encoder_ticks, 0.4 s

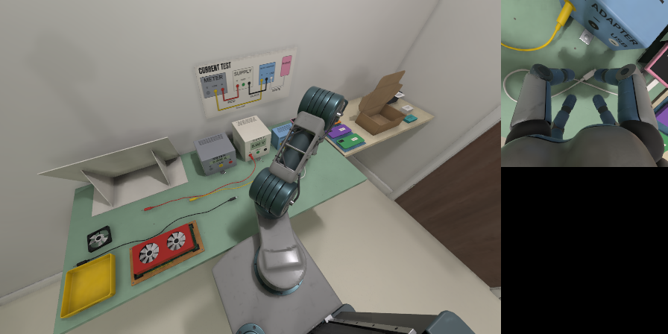R joints 21 45 40 87 -17 49 49, 468 -443 61, 19 4 -98, -20 -98 -8, 54, tips 0 -36 158, 36 0 157, 0 37 157, -36 0 157. Torso joints 590. Base. Head -28 51. Camera 7 128 736, 55 -29 -78, -46 -89 0
2284,2559,2504,3039,1856,2607,2611,54,0,-36,158,36,0,157,0,37,157,-36,0,157,590,0,0,2048,1734,2633

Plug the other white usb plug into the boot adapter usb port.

2264,2484,2541,2967,2052,2693,2629,54,0,-37,157,37,0,157,0,37,157,-36,0,157,590,0,0,2048,1735,2633
